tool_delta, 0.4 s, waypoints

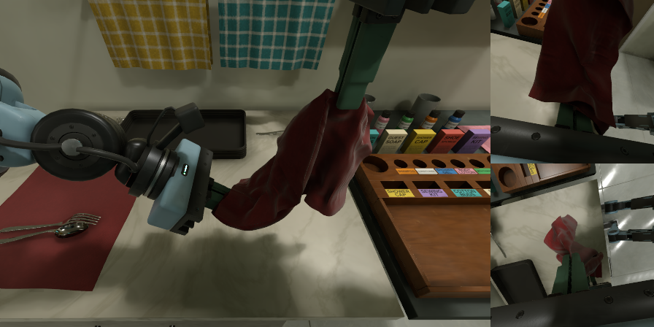R 102 98 196, 2 100 -1, -1 -1 -100, 2. L -1 267 173, 81 59 0, 0 -1 -100, 2. Base. Head 0 45. Camera 1205, 0 71 71, 100 0 0

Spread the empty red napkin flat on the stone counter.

R503496522500500500499 L501492446500472500498 B500500500
